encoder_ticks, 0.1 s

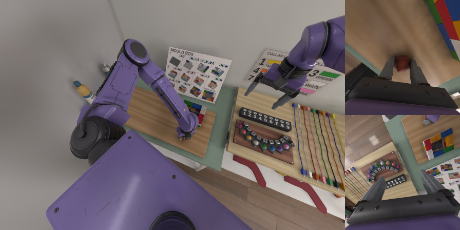R joints 135 10 49 77 114 93 -163, 538 -56 355, 0 0 -100, 0 100 0, 94. L joints 103 33 41 124 -90 -59 -18, 341 136 26, 0 0 -100, 82 -58 0, 42. Torso joints 761. Base. Head 38 59. Camera 103 42 703, 40 31 -86, 61 -79 0
3588,2162,2601,2928,3341,3107,188,94,3224,2425,2520,3464,1024,1381,1849,42,761,0,0,2048,2479,2722

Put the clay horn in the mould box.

3588,2163,2601,2929,3341,3106,189,94,3256,2436,2524,3484,1057,1369,1820,38,762,0,0,2048,2479,2722
